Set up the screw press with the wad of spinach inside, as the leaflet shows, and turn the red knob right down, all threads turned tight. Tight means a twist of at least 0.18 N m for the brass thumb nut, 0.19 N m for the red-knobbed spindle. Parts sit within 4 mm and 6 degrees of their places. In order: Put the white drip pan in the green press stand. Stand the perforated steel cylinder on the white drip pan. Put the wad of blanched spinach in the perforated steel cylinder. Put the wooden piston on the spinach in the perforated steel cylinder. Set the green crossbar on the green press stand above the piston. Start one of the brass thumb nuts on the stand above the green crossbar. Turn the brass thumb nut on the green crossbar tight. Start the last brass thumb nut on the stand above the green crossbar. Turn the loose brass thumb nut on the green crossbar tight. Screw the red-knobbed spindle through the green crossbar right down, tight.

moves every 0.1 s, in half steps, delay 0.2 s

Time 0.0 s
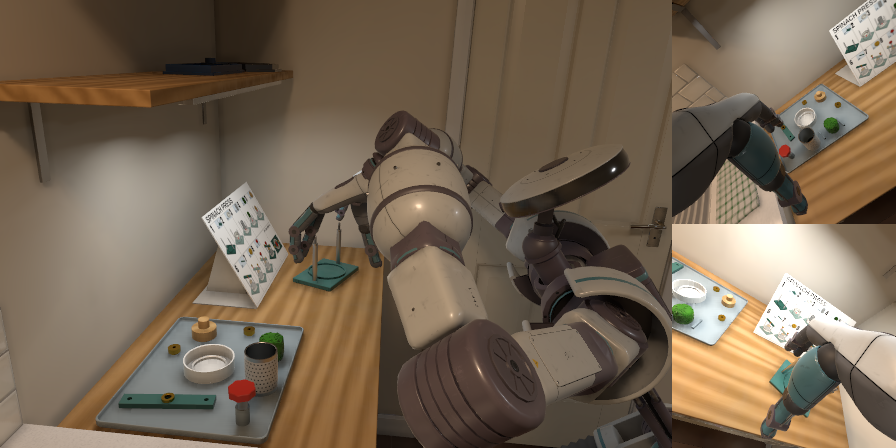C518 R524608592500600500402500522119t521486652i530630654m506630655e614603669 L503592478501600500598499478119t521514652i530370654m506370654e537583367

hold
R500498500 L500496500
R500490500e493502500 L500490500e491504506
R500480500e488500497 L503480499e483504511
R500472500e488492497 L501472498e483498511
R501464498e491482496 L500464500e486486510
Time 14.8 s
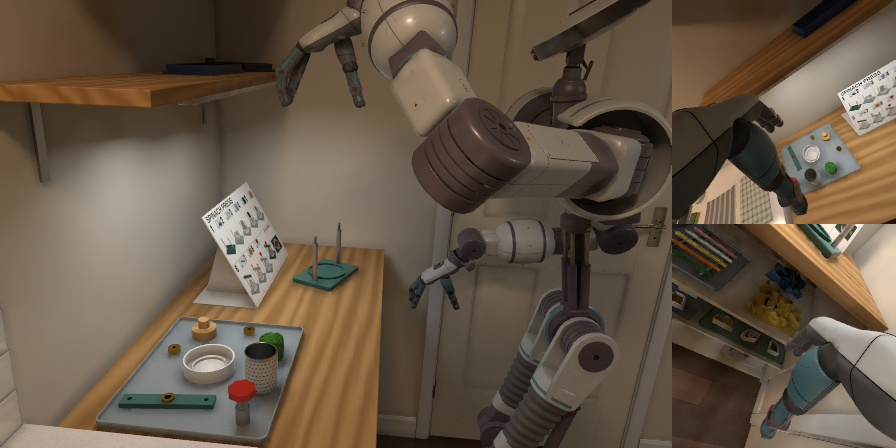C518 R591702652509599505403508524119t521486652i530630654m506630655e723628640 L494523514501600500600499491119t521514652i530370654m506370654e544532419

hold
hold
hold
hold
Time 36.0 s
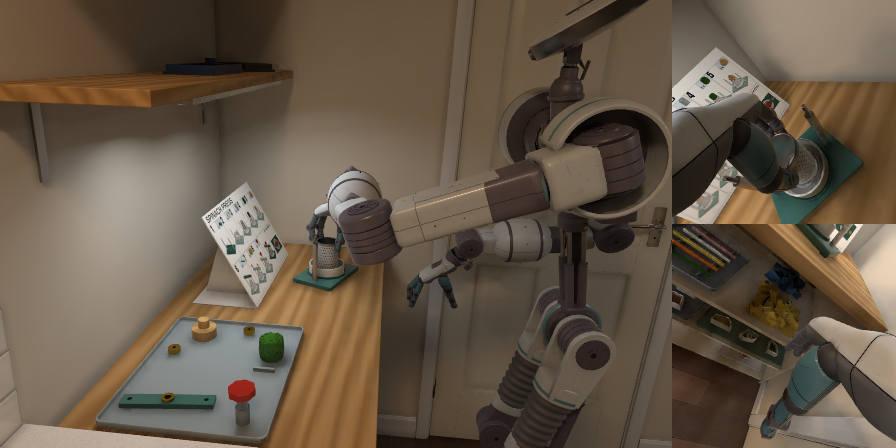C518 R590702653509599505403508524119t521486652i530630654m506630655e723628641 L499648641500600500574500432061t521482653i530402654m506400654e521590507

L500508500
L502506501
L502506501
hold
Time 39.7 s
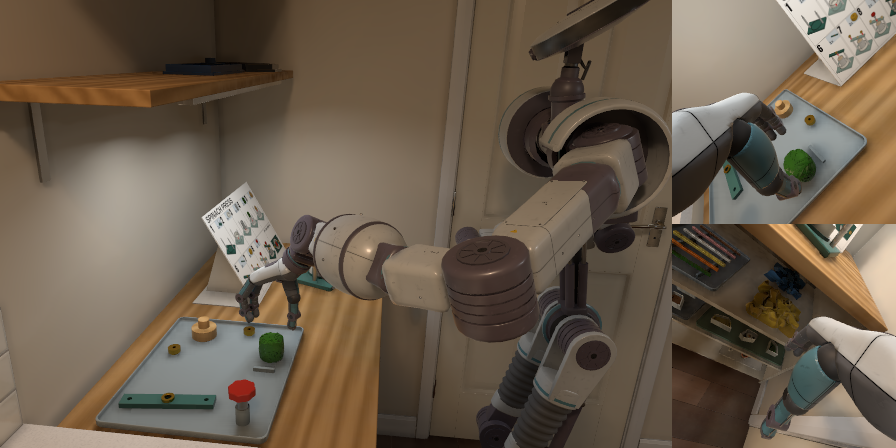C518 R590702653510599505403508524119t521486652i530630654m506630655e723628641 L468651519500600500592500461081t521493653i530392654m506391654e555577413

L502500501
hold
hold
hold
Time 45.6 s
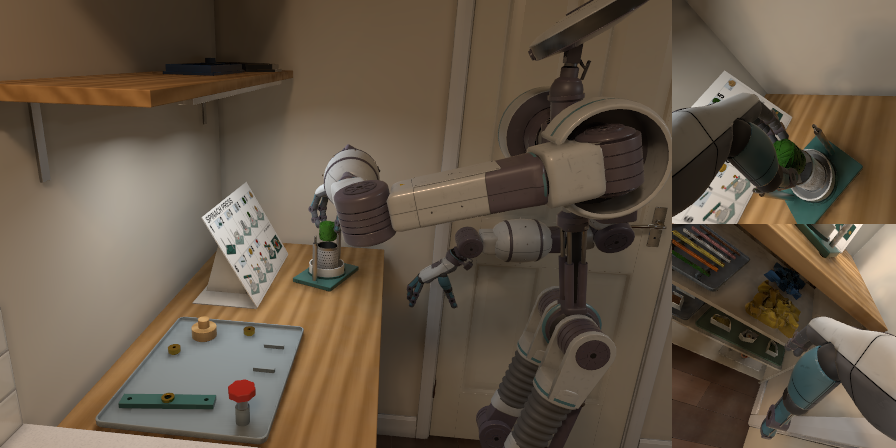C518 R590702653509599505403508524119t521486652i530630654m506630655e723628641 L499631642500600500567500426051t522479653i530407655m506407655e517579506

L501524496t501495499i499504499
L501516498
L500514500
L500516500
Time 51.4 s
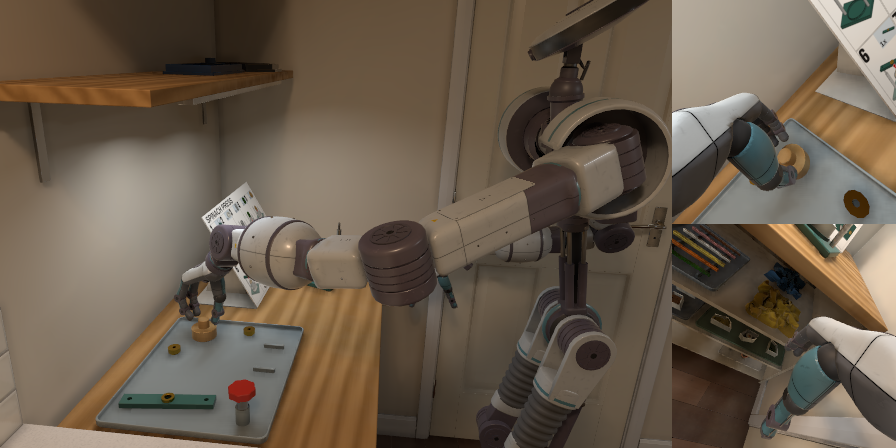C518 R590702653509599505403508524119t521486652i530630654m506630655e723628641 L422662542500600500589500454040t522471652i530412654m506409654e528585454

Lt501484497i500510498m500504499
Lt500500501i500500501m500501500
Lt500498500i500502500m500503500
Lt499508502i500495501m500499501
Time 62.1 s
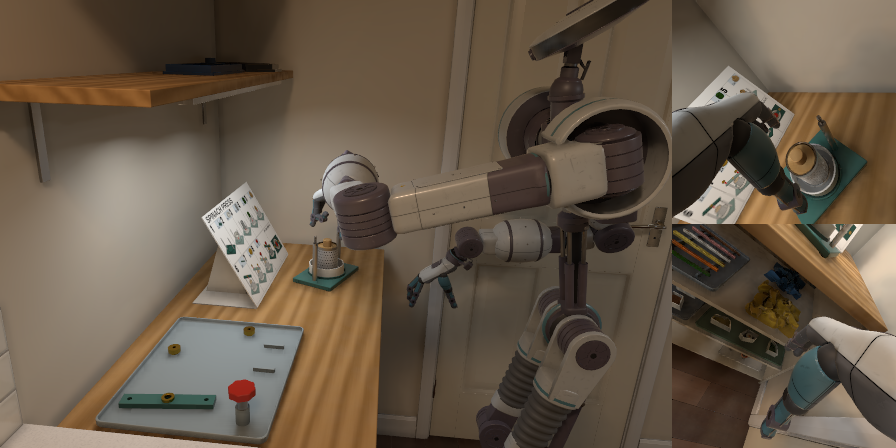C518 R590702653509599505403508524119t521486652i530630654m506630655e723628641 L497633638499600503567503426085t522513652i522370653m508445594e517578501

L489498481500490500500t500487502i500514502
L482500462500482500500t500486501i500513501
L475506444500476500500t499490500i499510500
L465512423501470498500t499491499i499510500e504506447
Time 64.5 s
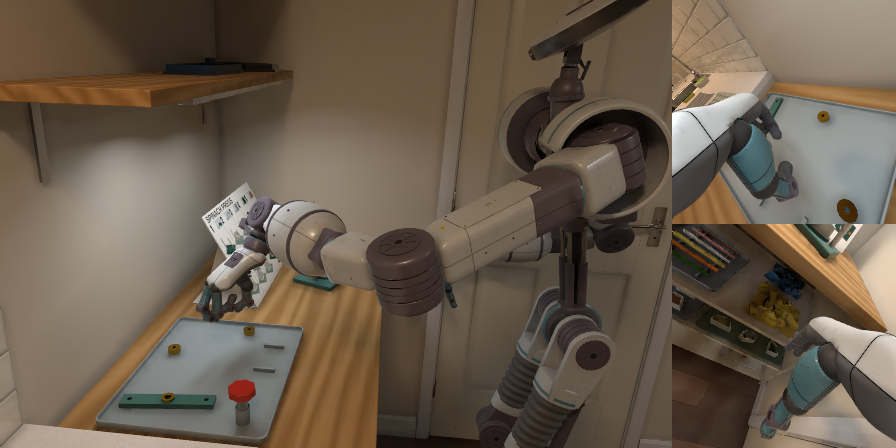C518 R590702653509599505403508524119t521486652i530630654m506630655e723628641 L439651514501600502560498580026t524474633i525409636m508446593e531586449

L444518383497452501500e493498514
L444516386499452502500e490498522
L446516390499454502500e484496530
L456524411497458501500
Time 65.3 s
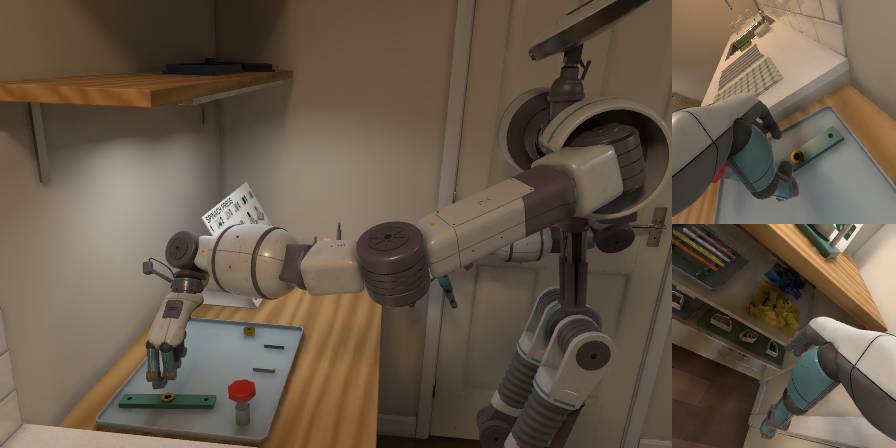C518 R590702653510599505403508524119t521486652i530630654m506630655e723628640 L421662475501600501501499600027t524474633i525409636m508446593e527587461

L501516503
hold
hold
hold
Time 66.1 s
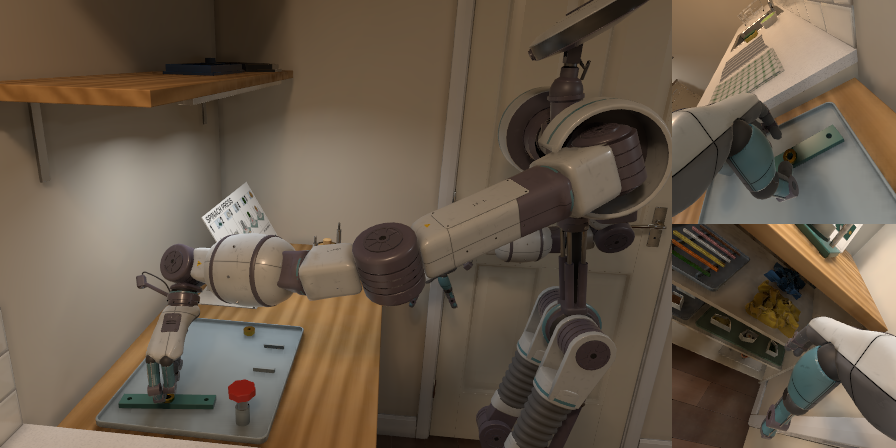C518 R590702653509599505403508524119t521486652i530630654m506630654e723628641 L420667475501600500497500600027t524474633i525409636m508446593e526589465

L499538502499500497500
L500536500
L501528498
L501514498
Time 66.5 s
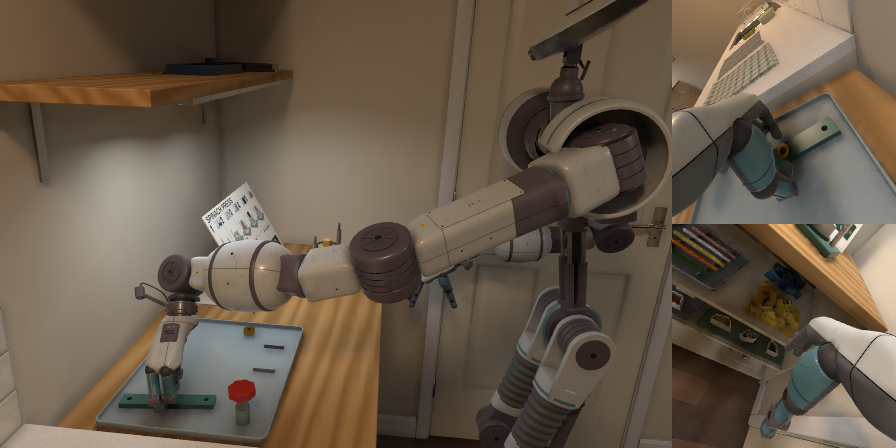C518 R590702653510599505403508524119t521486652i530630654m506630655e723628641 L420674475504600500498500600027t524474633i525409636m508446593e525592471

hold
hold
hold
Lt500498500i500502500
Lt500495500i500505500
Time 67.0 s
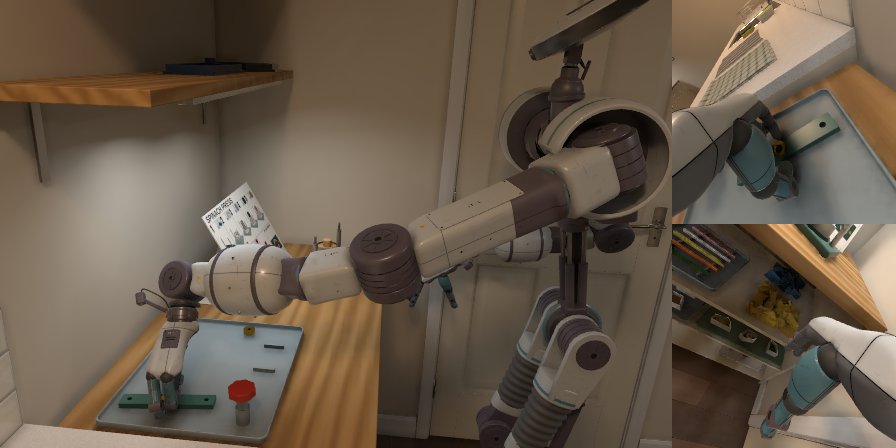C518 R590702653509599505403508524119t521486652i530630654m506630655e723628641 L420676475503600500497500600026t524474633i525409635m508446593e525592472

Lt500492500i501509500
Lt500490500i501511500
Lt500495500
L499502502t500501499i500501499m500500499
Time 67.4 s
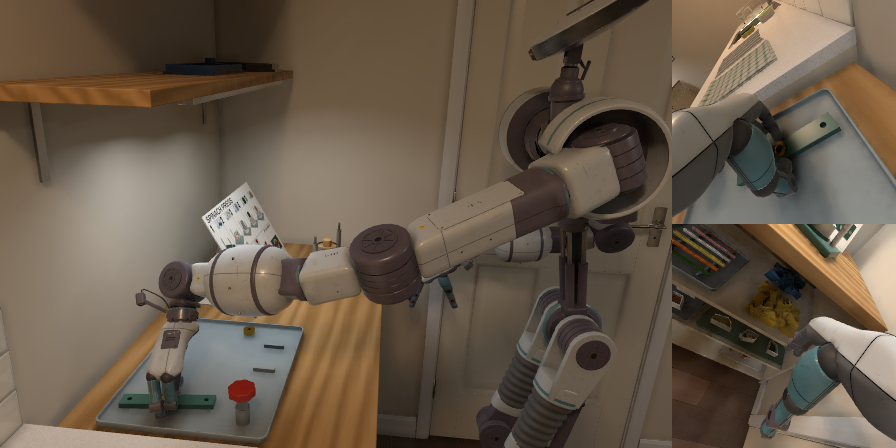C518 R590702653509599505403508524119t521486652i530630654m506630655e723628641 L420676475503600500497500600016t524467633i526417635m508446593e525592472

Lt501494496i501507496m500500496
Lt502486494i503514493
Lt502485494m500500496
L499496502t502482494i503518493m500500496
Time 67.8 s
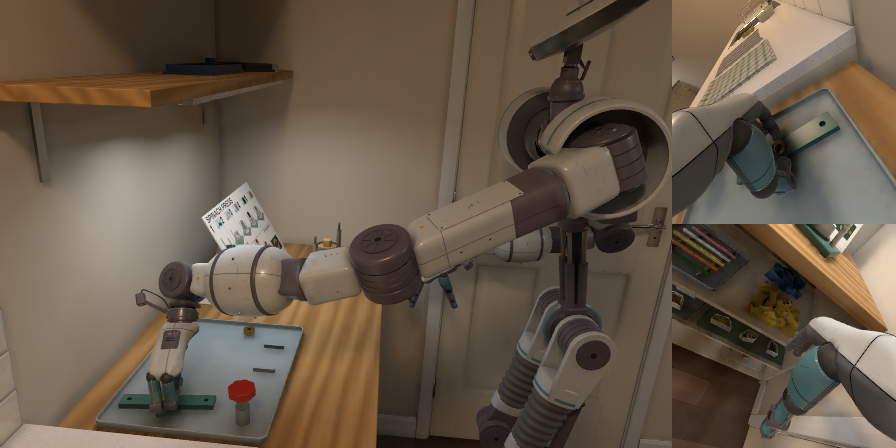C518 R590702653509599505403508524119t521486652i530630654m506630655e723628641 L420676475503600500497500600014t524466632i526418634m508446589e525592472

L499482502500502500500m500500496
L500466500500506500500t502482493i503519492m500500496e500482471
L501440498502514501500t502481492m500500496
L505422503502524501500
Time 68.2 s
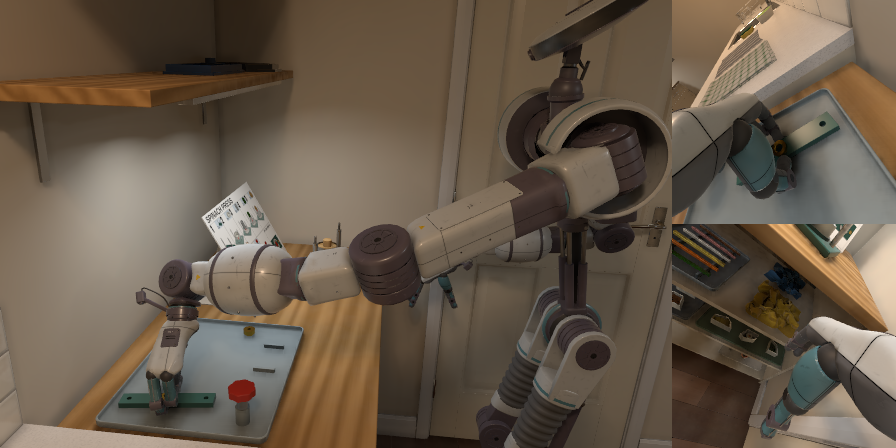C518 R590702653509599505403508524119t521486652i530630654m506630655e723628641 L420673475504600500499500600013t524466633i526419635m508445584e525591469

L519422532502534501500m500500496
L533434565503540499500
L545452598501542498500e516490455
L551464614500540500500m500499499e508494474
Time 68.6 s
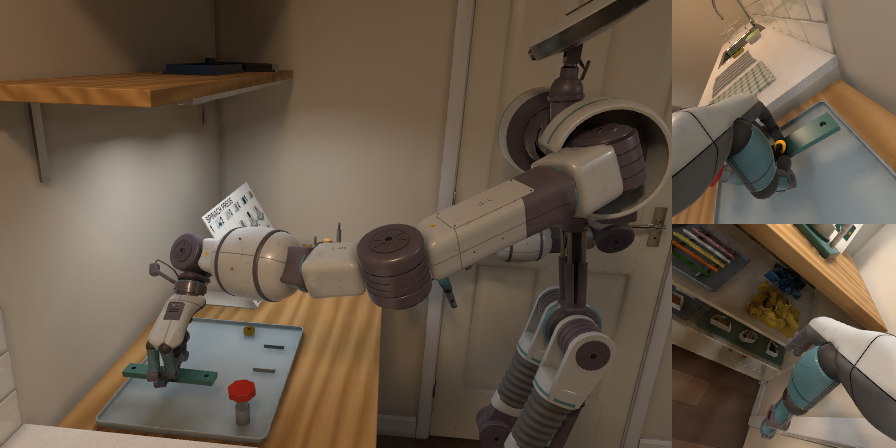C518 R590702653509599505403508524119t521486652i530630654m506630655e723628641 L424658482502600500522499598013t524466633i526419635m508445580e529587454

L556472622502538501500e505498489
L557474620503538499500e501498498
L556472622503538499500e496498507
L556474622501538498500e491500513
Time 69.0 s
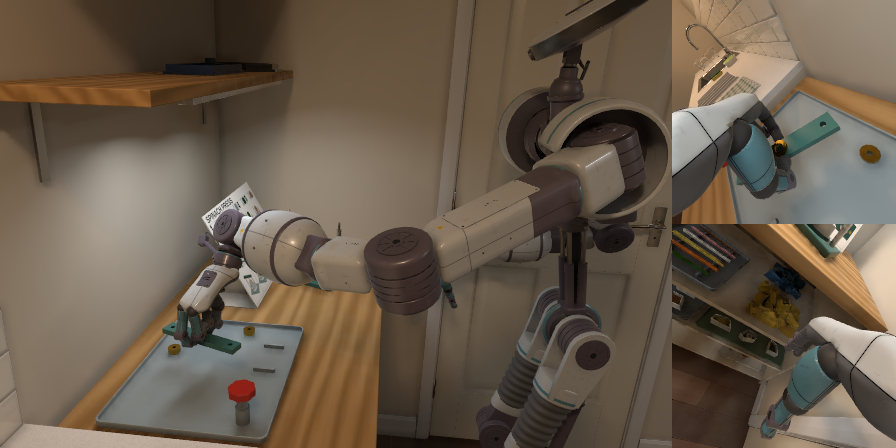C518 R590702653509599505403508524119t521486652i530630654m506630655e723628641 L435652506501600499549500587014t524466633i526419635m508444579e531586451

L556474622501538498500e489500519
L556468622503538499500e488496526
L556470622503536499500e486494532
L556474622501536498500e483496537
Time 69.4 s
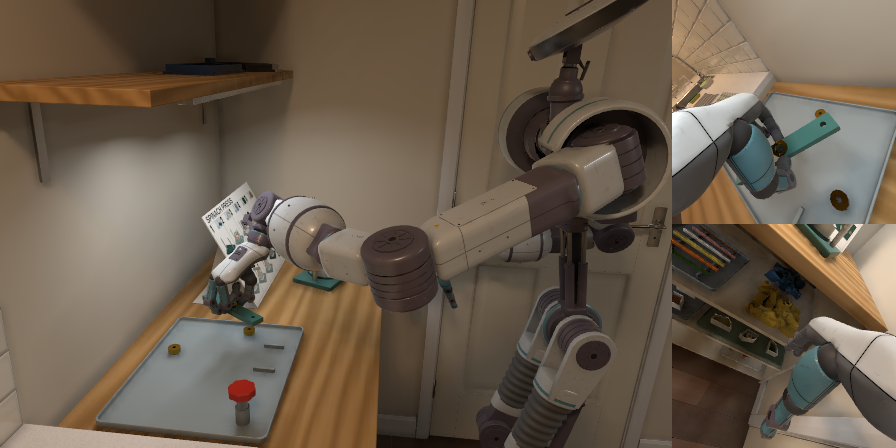C518 R590702653509599505403508524119t521486652i530630654m506630655e723628641 L447646531501600499571499570014t524466633i526419635m508444579e529586454

L556474622501538498500e482496541
L555472619503538499500e483494544
L555468619502538501500e482492548
L557472620502538501500e481492554
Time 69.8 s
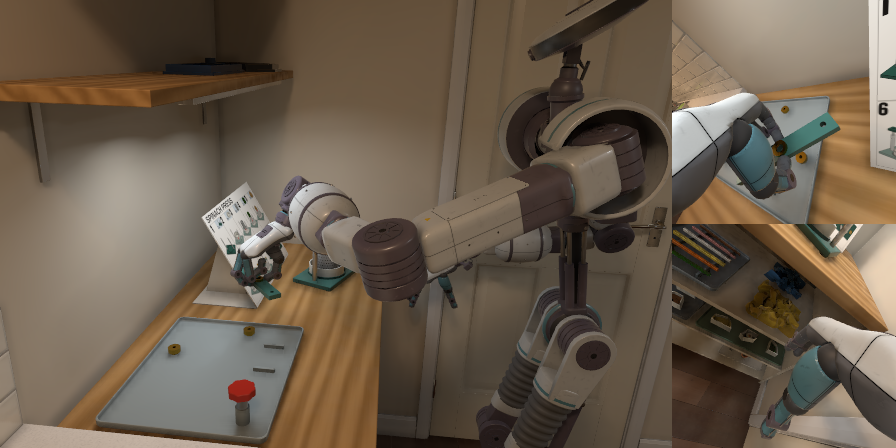C518 R590702653509599505403508524119t521486652i530630654m506630655e723628641 L458641557501600499587499549014t524466633i526419635m508444579e525585463

L557474620501538498500e480492559
L555470619501536498500e482490563
L554470620503538499500e483490565
L555472619502538501500e484488567
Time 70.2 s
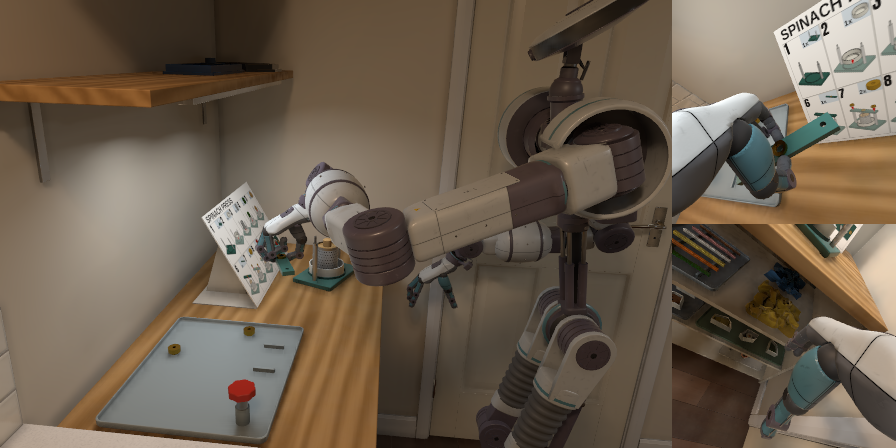C518 R590702653509599505403508524119t521486652i530630654m506630655e723628641 L470636582501600499597499523014t524466633i526419635m508444579e521583475

L556474617502538501500e487488570
L557470620502538501500e489486574
L557470620503536499500e492486577
L556472617501536498500e494486578
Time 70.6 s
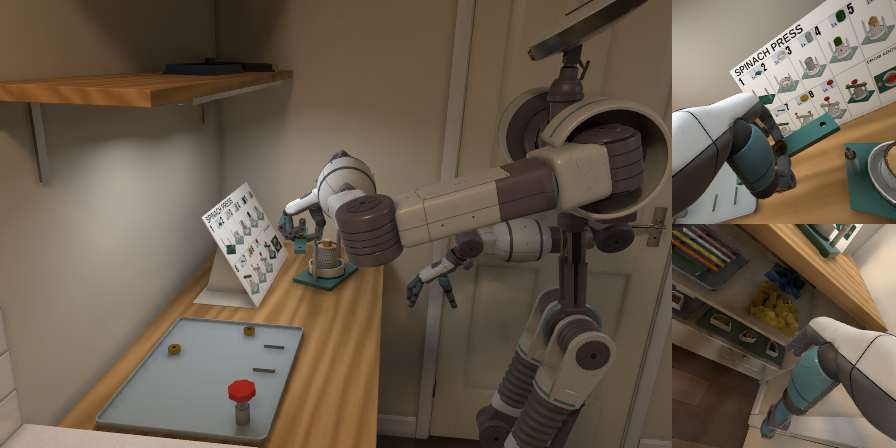C518 R590702653509599505403508524119t521486652i530630654m506630655e723628641 L482630607500600499600500495014t524466633i526419635m508444579e518580491

L554472613500536500500e497484577
L550478608502536501500e499486574
L539490589502532501500e501494556
L530506563503530499500e503502536
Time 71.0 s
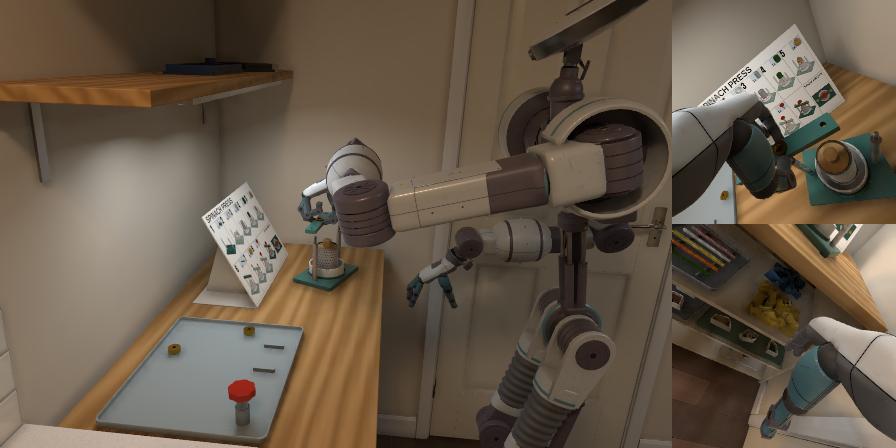C518 R590702653510599505403508524119t521486652i530630654m506630655e723628640 L494625632500600499595500469014t524466633i526419635m508444579e517577508

L517524533503522499500e503512509
L504532508503516499500e504516493
L498526496
hold
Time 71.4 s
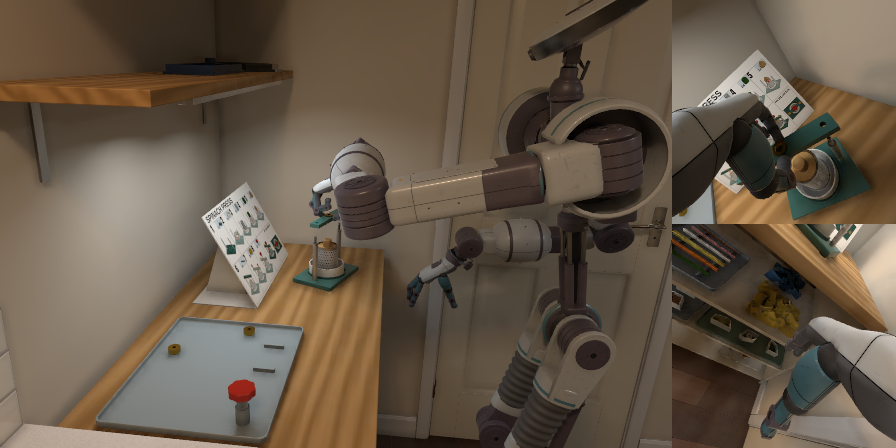C518 R590702653510599505403508524119t521486652i530630654m506630655e723628641 L498630641500600499588500453014t524466633i526419635m508444579e518579512

hold
hold
L501510498500498500500
L501522496
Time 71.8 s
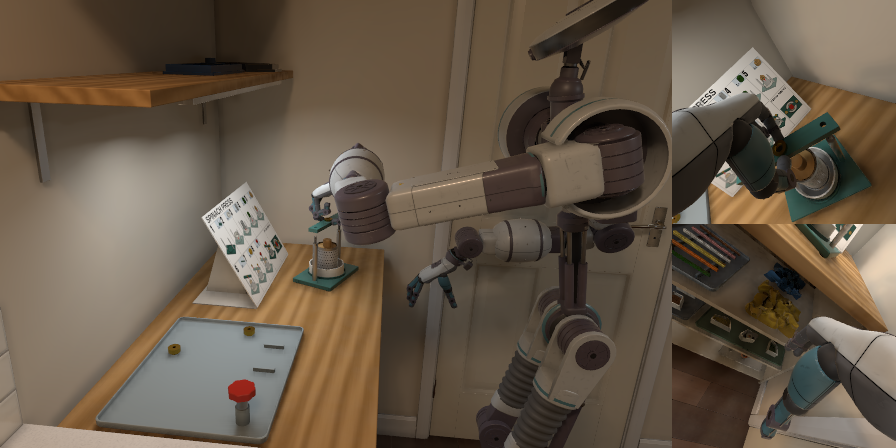C518 R590702653509599505403508524119t521486652i530630654m506630655e723628641 L498631641500600500588500452014t524466633i526419635m508444579e518579511

L501524496500498500500
L498516499
L500514500
L500522500
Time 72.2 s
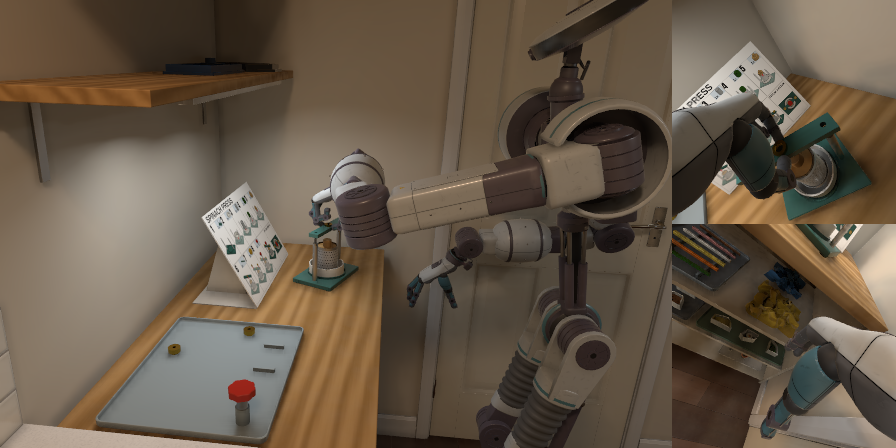C518 R590702653509599505403508524119t521486652i530630654m506630655e723628641 L498635640500600500588500453014t524465633i526419635m508444579e519582511

L500524500
L501522498e503508499
L501512498e501502498
Le498498499
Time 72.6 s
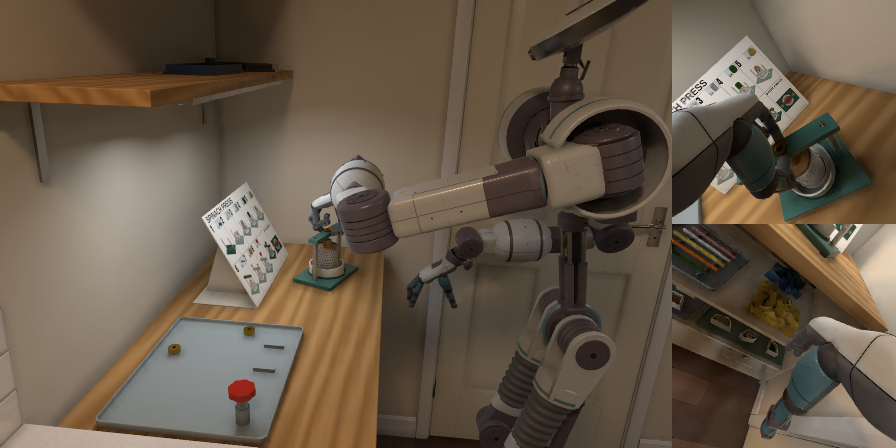C518 R590702653510599505403508524119t521486652i530630654m506630655e723628641 L498641640500600500588500453014t524465633i526419635m508444579e520585511

hold
hold
L500504500t501486495i503515493
Lt500495498i501505498
L500502500t500501500i499500500
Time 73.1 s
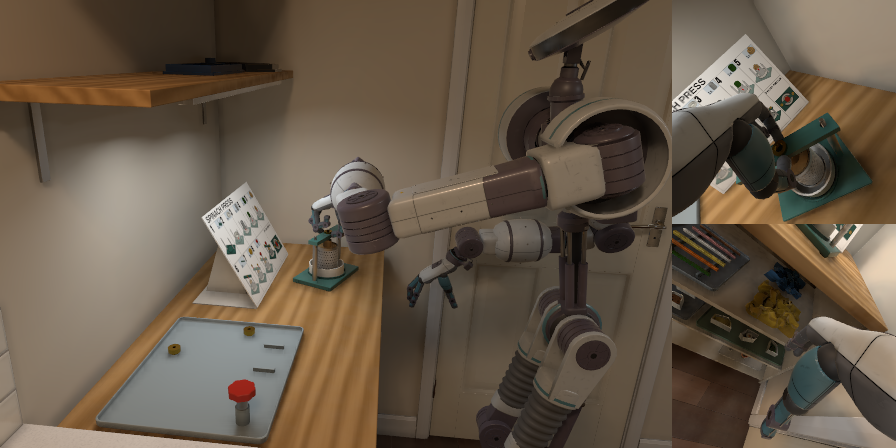C518 R590702653509599505403508524119t521486652i530630654m506630655e723628641 L498641640500600500588500453014t524466633i526419635m508444579e520585511

L500500500i499499500
L500488500t500501500i500499500
L498474499t500501500i500499500
L497460493t500503500i500498500
L494454487t500507500i499493500m500501504
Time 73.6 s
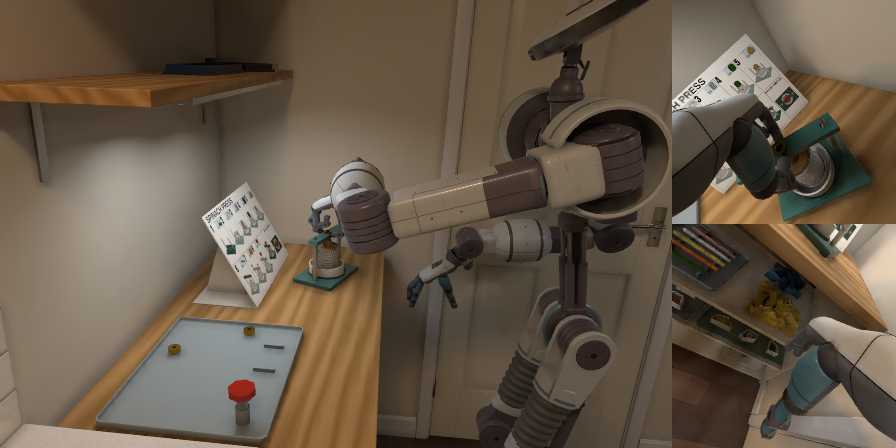C518 R590702653510599505403508524119t521486652i530630654m506630655e723628641 L498640640500600500588500453016t524467633i526417635m508444579e519584511

L492460483t500505500m500500507e491474484
L493472486m500500507
L496486492m500500508
Lm500500506
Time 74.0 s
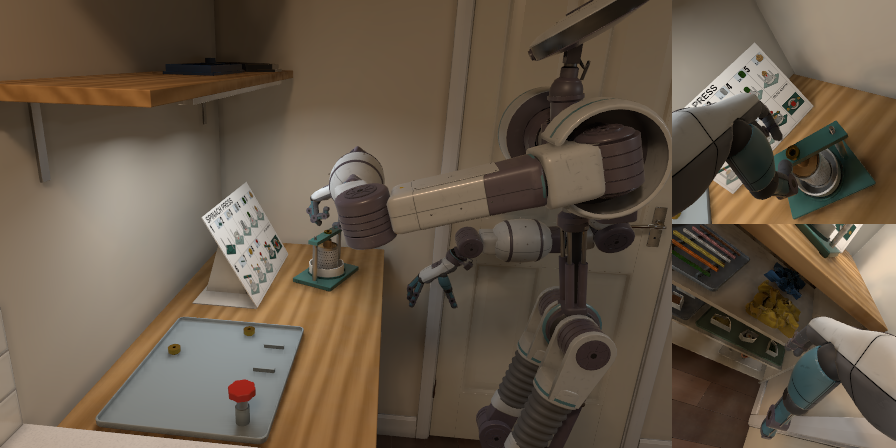C518 R590702653509599505403508524119t521486652i530630654m506630655e723628641 L496631637500600500588500453025t524473633i525411635m508445584e518579508

Lm500501505
L500500500
hold
Lt500503504i500496506m500500505
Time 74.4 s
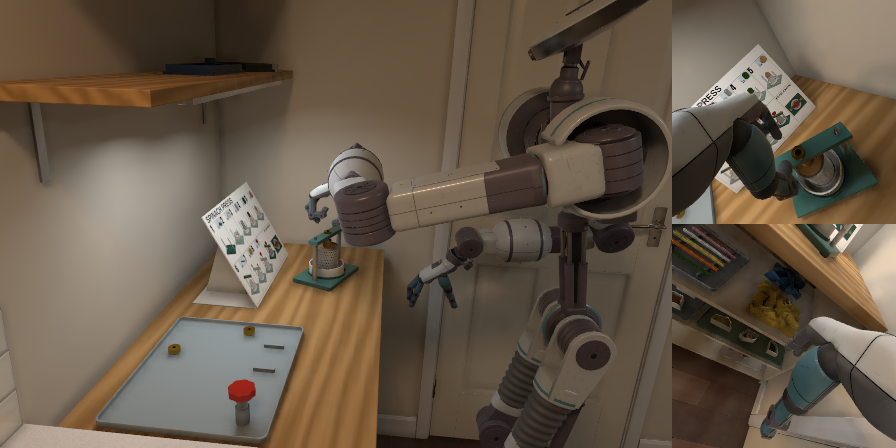C518 R590702653509599505403508524119t521486652i530630654m506630655e723628641 L496630637500600500588500453025t524473633i525410635m508446592e518579508

Lt500513515i500484516m499496525
Lt502528519i502470517m498471550
Lt501531513i504471510m497433552
Lt497525503i505480501m499438532
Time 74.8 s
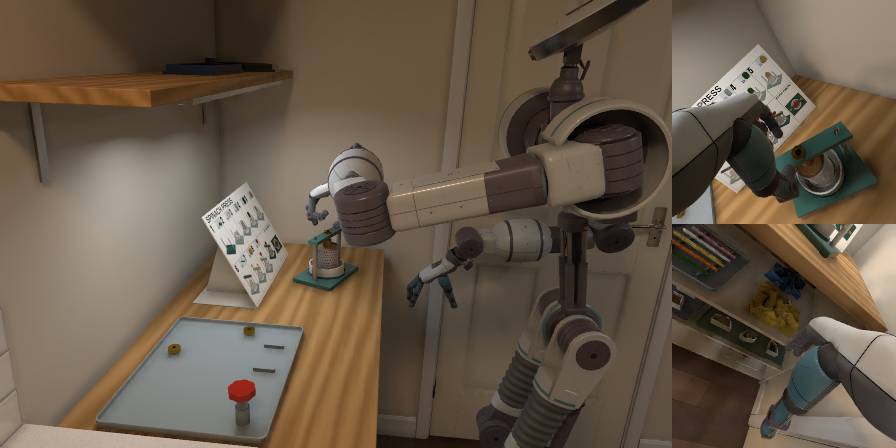C518 R590702653509599505403508524119t521486652i530630654m506630655e723628641 L496630637500600500588500453052t525488649i525391652m507440622e518579508

Lt496512499m500458509
Lt497506499m500481500
hold
Lm500496500
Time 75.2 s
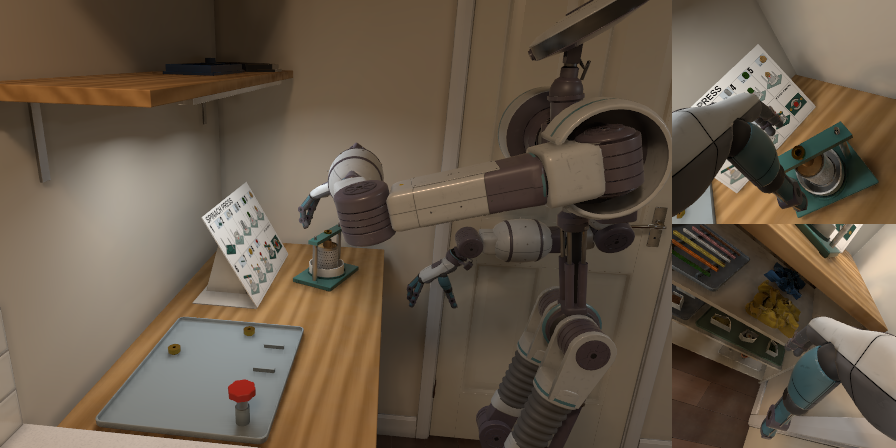C518 R590702653509599505403508524119t521486652i530630654m506630655e723628641 L496630637500600500588500453119t522512652i529371653m506374655e518579508

Lt500496501i500503501m500501500
L496500492t500492501i500509501m500506500
L489500481500498500500t500490501i500512501m500509500
L480504462500496500500t500490500i500512500m500510500
L473510446500494500500t500490500i500510500m500510500
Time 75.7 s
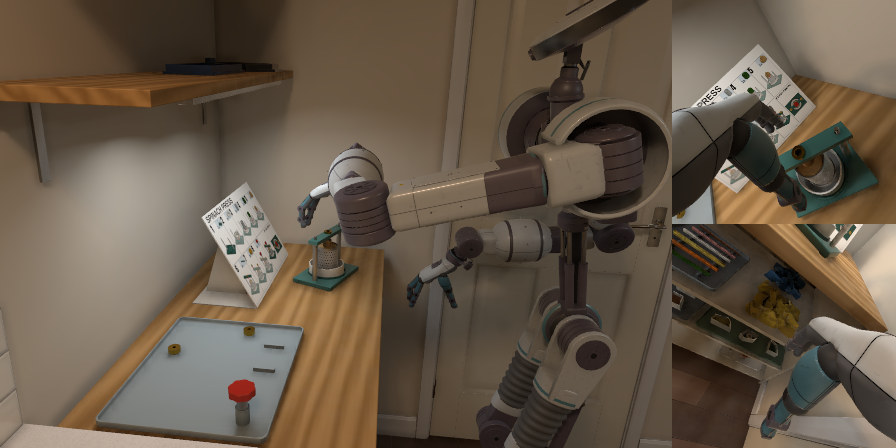C518 R590702653509599505403508524119t521486652i530630654m506630655e723628641 L495630636500600500588500453111t522507653i529378654m506374654e517579506

L464518428500492500500t500489500i500510500m500511500e502504436
L457520416500490500500t500489500i500510500m500511500e502502425
L451522405500490500500t500489500i500511500m500511500e505504417
L448526398500490500500t500489500i500511500m500510500e511508411
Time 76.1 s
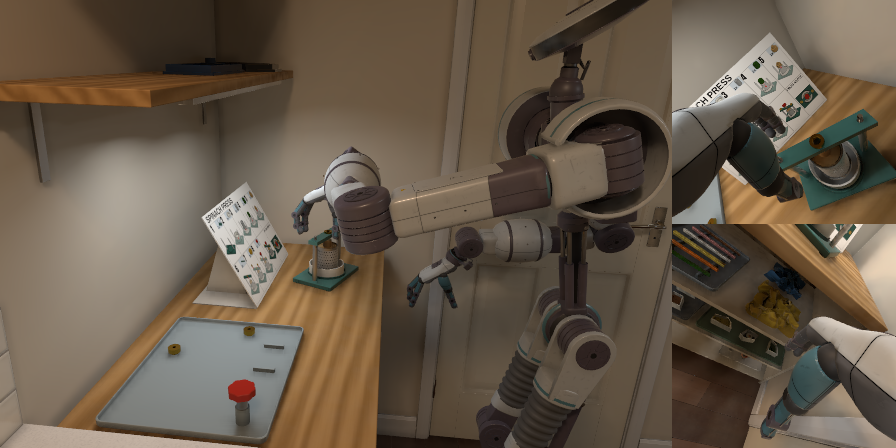C518 R590702653509599505403508524119t521486652i530630654m506630655e723628641 L489633623500600500591500458083t522494653i529392654m506388654e518580493

L444526393500488500500t500490500i500511500m500510500e514506411
L442524392500488500500t500491500i500510500m500511500e517504413
L445528391500488500500t500491500i500504500m500511500e521506415
L447524392500488500500t500498500i500504500m500505500e523502419
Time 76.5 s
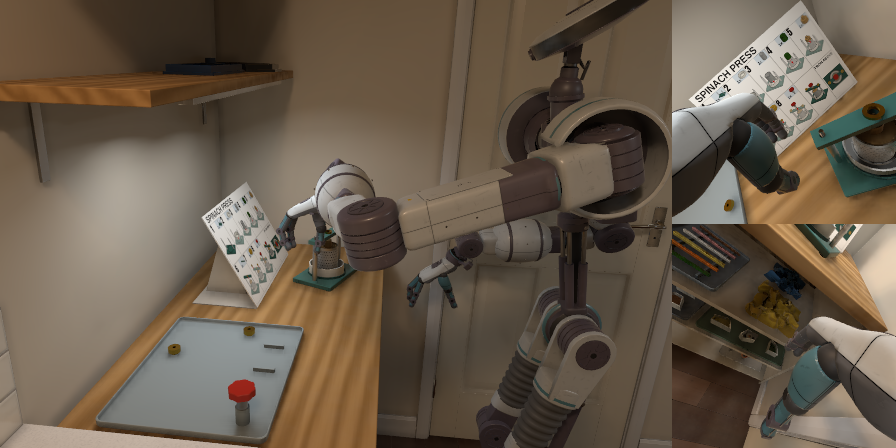C518 R590702653509599505403508524119t521486652i530630654m506630655e723628641 L478638602500600500594500465056t522480653i529406654m506401654e521582475

L445524391500488500500t500498500m500504500e525500423
L445528391500488500500t500501500i501500500m499500500e524500427
L444526393500488500500t500491498i500505499m500503499e527500431
L444524393500488500500t500498500i500501500m500502500e528500437
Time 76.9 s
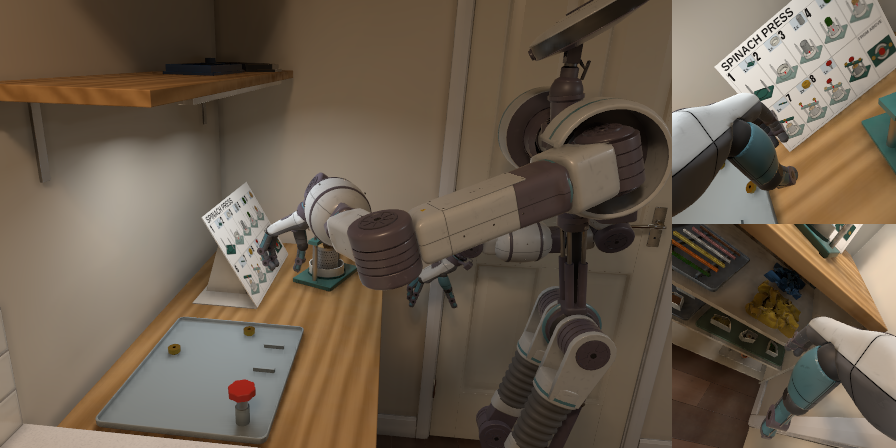C518 R590702653509599505403508524119t521486652i530630654m506630655e723628641 L466644578500600500596500474045t522476653i529411654m506410654e526582458

L445522396500490500500t500496500i500502500e526498443
L451526400498490499500t501489498i500507499m500504499e524498449
L461534421500490500500t500501500i500498500m500499500e521506466
L472542448499492502500i500497501m500499501e515514481
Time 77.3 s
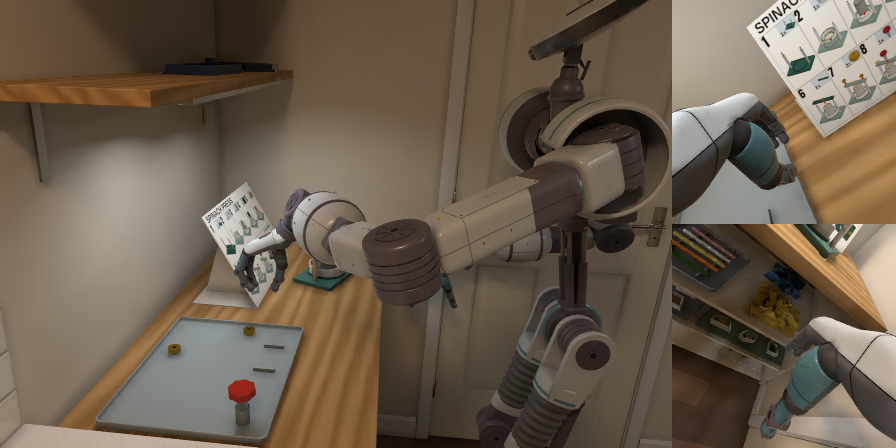C518 R590702653509599505403508524119t521486652i530630654m506630655e723628641 L455649556500600500598500481038t522471653i530414654m506412654e531582445

L488550475m500498501e509520497
L496548492499498502500e505520503
L497528501
L500514500500498500500
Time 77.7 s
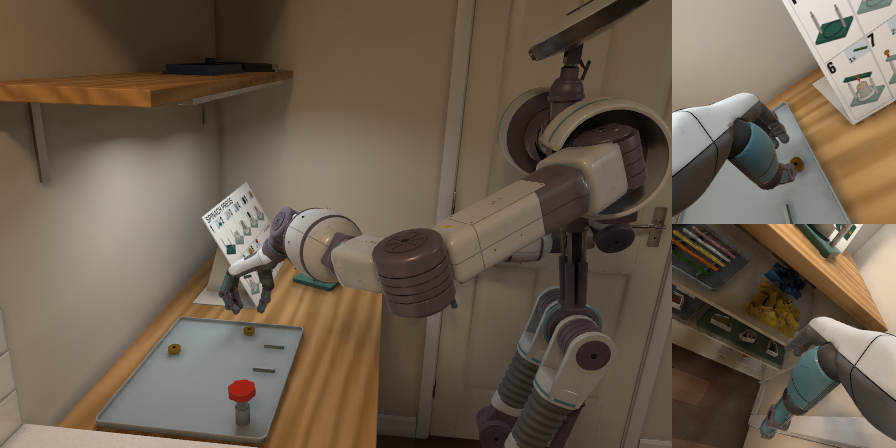C518 R590702653510599505403508524119t521486652i530630654m506630655e723628641 L450658546500600500599500486040t521472653i530412655m506412655e534585443

hold
hold
L502510501
L502520501
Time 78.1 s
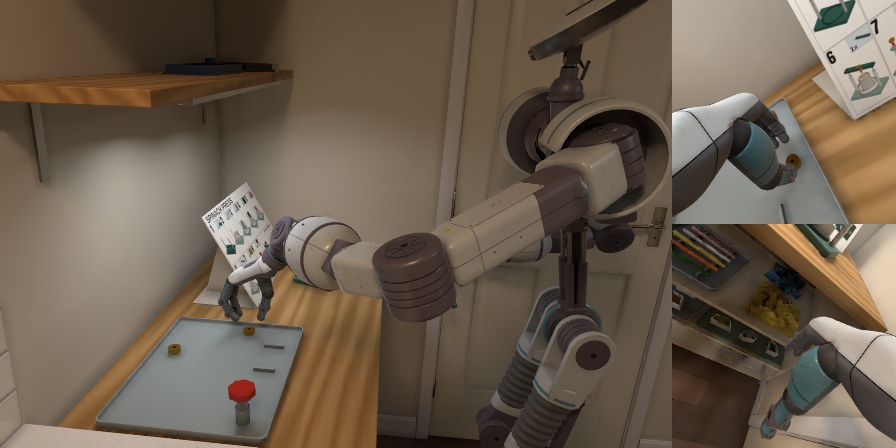C518 R590702653509599505403508524119t521486652i530630654m506630655e723628641 L450661546500600500599500487040t521472653i530412655m506412655e534586444

L500532500
L500538500
L501538498
L500528500
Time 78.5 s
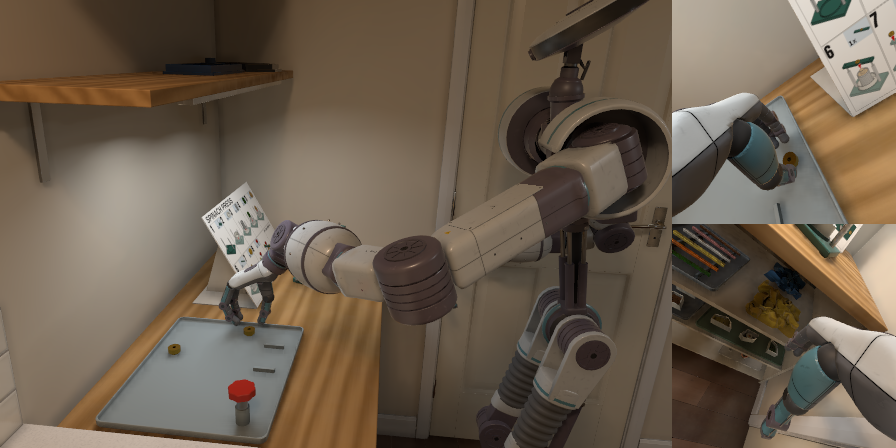C518 R590702653509599505403508524119t521486652i530630654m506630655e723628641 L450665546500600500599500487040t521472653i530412655m506412655e535589445

L500514500
L500506500
hold
hold
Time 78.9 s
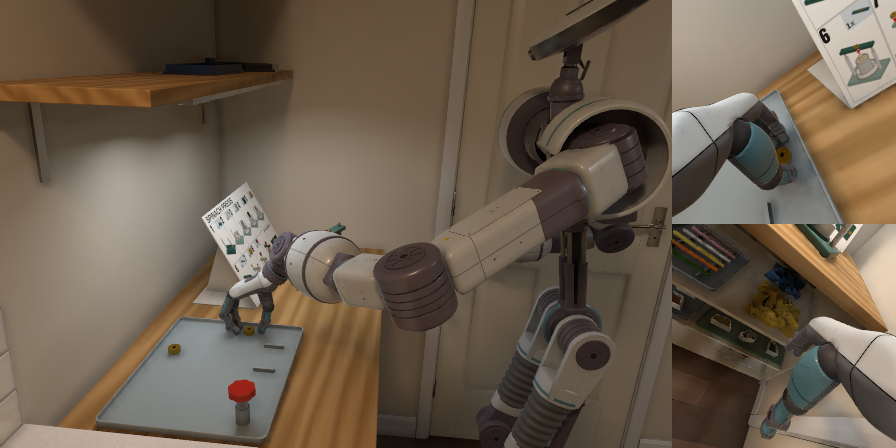C518 R590702653509599505403508524119t521486652i530630654m506630655e723628641 L450670546500600500599500487040t521472653i530412655m506412655e535591445

Lt500499500i500502500m500502500
Lt500495500i500506500m500505500
Lt500492500i500509500m500509500
Lt500490500i500511500m500510500
Lt500491500i500506500m500505500
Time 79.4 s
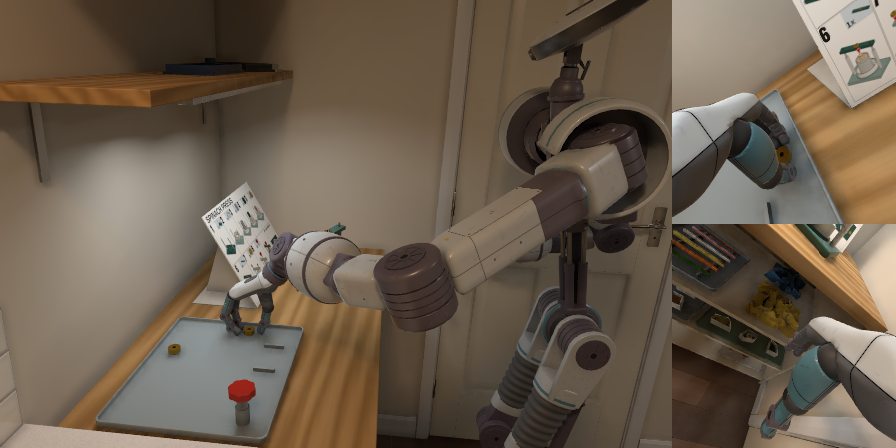C518 R590702653509599505403508524119t521486652i530630654m506630655e723628641 L450670546500600500599500487030t522468653i530418655m506417655e535591445

Lt500503500i500502500m500505500
Lt501491497i500509497m500504498
Lt502478493i500517494m501507497
Lt504467488i499521492m501509496
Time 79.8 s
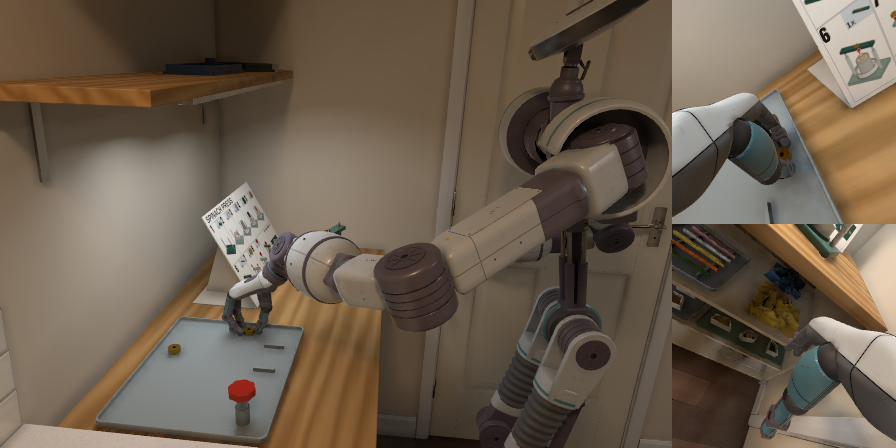C518 R590702653509599505403508524119t521486652i530630654m506630655e723628641 L450670546500600500599500487022t521466653i530423655m506423655e535591445

L500496500i499518493m501510496
L500484500t503470489i499518493m500512495
L500468500t501477493i500514495m500511496e496480492
L500446500500502500500t500483494i500508497e493470488
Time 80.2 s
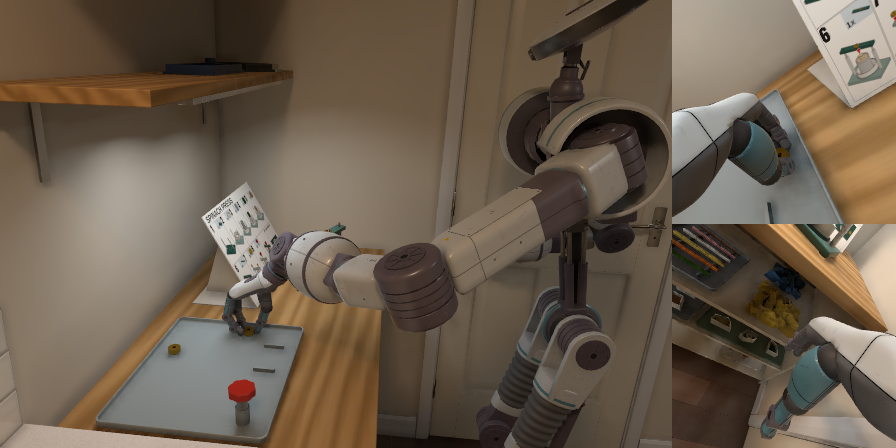C518 R590702653509599505403508524119t521486652i530630654m506630655e723628641 L450669546500600500599500487013t523459652i530430653m505421655e535591445

L503430502t499486495i500503499m502514494e493464488
L505414511500504500500e489460491
L512406525t499482495i499505499m502516494e487458498
L529418553498504499500t499480494i499506499e478470519
